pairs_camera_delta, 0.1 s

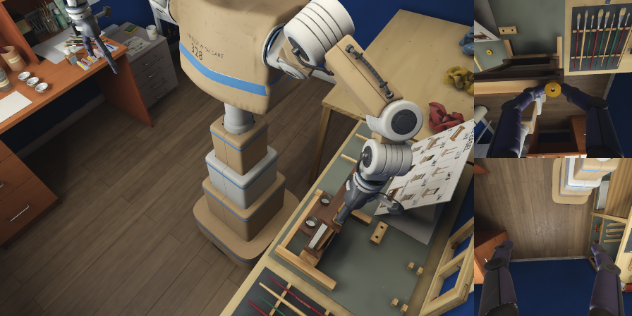R -416 -302 979, 7 61 79, 73 51 -46, 126, tips 0 -74 146, 0 74 147. L 260 130 767, -4 55 83, -62 64 -46, 21, tips 0 19 146, 0 -19 146. Base. Camera 1100, -6 -61 -79

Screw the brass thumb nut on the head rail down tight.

R: position x=+0 y=+0 z=+0 | L: position x=+0 y=-1 z=+0 rotation rx=-1.3 ry=+16.7 rz=+25.3 grip=-15 thumb thumb_x=+0 thumb_y=-12 thumb_z=-5 index index_x=+0 index_y=+18 index_z=-7
